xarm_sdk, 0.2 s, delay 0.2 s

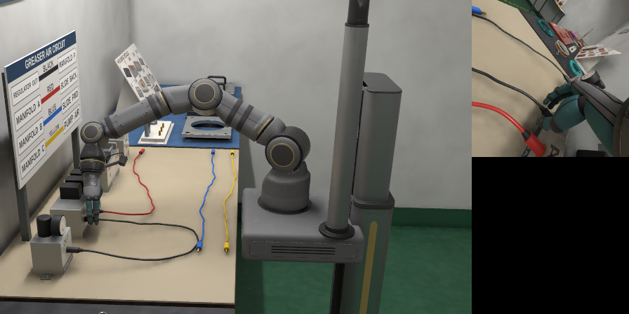R 564 100 871, 4 -1 -100, -7 100 -1, 25, tips 14 21 104, 22 58 106, 8 59 106. Base. Camera 192 1437 1558, 0 -94 -35, -100 -1 3
arm.set_servo_cartesian([564.1, 99.6, 871.2, -179.5, 2.5, -175.9])
arm.set_gripper_position(264)
arm.move_thumb(14.3, 21.2, 104.4)
arm.move_index(21.7, 58.4, 105.9)
arm.move_middle(7.5, 59.2, 105.8)
base.move(0.0, 0.0, 0.0)

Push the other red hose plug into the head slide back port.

arm.set_servo_cartesian([562.7, 99.9, 876.3, -179.5, 2.6, -175.9])
arm.set_gripper_position(274)
arm.move_thumb(13.1, 20.1, 104.4)
arm.move_index(19.7, 58.9, 105.6)
arm.move_middle(5.7, 58.4, 105.5)
base.move(0.2, 0.0, 0.0)
